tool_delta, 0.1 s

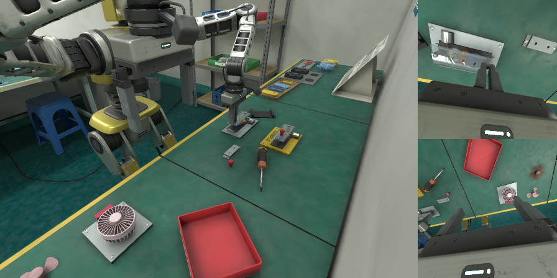R -79 171 343, 0 100 0, -61 0 -79, 110. L 89 428 760, 0 100 0, -58 0 -81, 7. Base. Camera 485, -1 56 83, 100 1 0

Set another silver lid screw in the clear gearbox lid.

R500500500 L500500500500500555493
